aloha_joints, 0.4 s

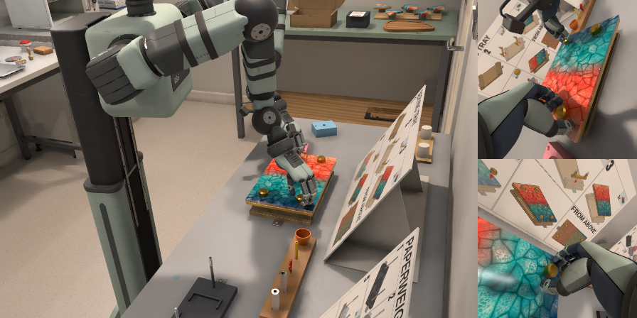R joints 113 -11 36 115 62 15 65, 433 -117 67, -1 -1 -100, 80 -61 0, 36, tips 12 15 104, 18 63 106, 4 64 105, -10 64 103. L joints 115 20 21 132 -2 38 -53, 378 96 67, -2 0 -100, -79 62 1, 36, tips 13 -15 104, 18 -63 105, 4 -64 105, -11 -64 102. Torso joints 776. Base. Camera 497 -1035 700, -19 85 -49, 98 18 -7
[2.012, 0.352, 0.360, 2.298, -0.029, 0.667, -0.933, 0.45, 0.013, -0.015, 0.104, 0.018, -0.063, 0.105, 0.004, -0.064, 0.105, -0.011, -0.064, 0.102, 1.975, -0.186, 0.622, 2.005, 1.080, 0.268, 1.143, 0.45, 0.012, 0.015, 0.104, 0.018, 0.063, 0.106, 0.004, 0.064, 0.105, -0.010, 0.064, 0.103, 0.776, 0.000, 0.000, 0.000]

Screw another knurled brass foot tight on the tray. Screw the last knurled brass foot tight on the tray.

[2.001, 0.073, 0.516, 2.325, 0.555, 0.858, 0.081, 0.45, 0.013, -0.014, 0.105, 0.018, -0.063, 0.105, 0.004, -0.064, 0.105, -0.011, -0.064, 0.102, 2.016, -0.092, 0.528, 2.136, 0.852, 0.583, 0.727, 0.44, 0.012, 0.015, 0.104, 0.018, 0.064, 0.106, 0.004, 0.064, 0.105, -0.010, 0.063, 0.102, 0.777, 0.000, 0.000, 0.000]
